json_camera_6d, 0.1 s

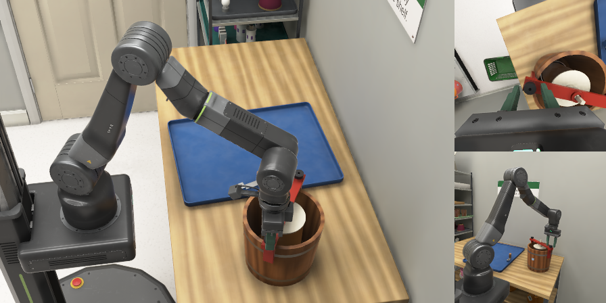R 101 199 1451, -1 70 71, 6 -71 70, 44. Base. Camera 2204, 1 -70 -71
{"arm": {"position": [0.101, 0.199, 1.451], "rotation": [-0.998, -0.053, 0.034, 0.062, -0.711, 0.700], "gripper": 0.044}, "base": [0.000, 0.000, 0.000]}

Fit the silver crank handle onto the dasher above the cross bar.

{"arm": {"position": [0.100, 0.181, 1.443], "rotation": [-1.000, -0.014, 0.006, 0.014, -0.714, 0.700], "gripper": 0.044}, "base": [0.000, 0.000, 0.000]}
